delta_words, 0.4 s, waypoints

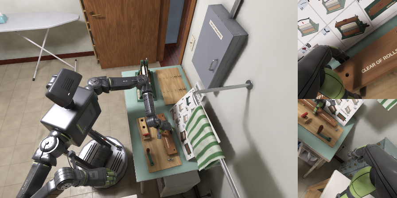R -206 921 179, 1 100 0, 96 -1 26, 96, tips 15 -12 123, 21 106 124, 4 106 125, -13 107 122, -28 104 102. L 155 1180 537, 0 100 0, -97 0 -25, 81, tips 15 1 125, 24 -95 126, 6 -95 126, -10 -40 66, -22 -39 60. Base. Camera 1212, 2 81 58, 100 -3 0

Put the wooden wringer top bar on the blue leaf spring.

R right 0 tipaway 0 L right 0 close 13t500493500i500507500m500509500r500500500l500500500 B500500500
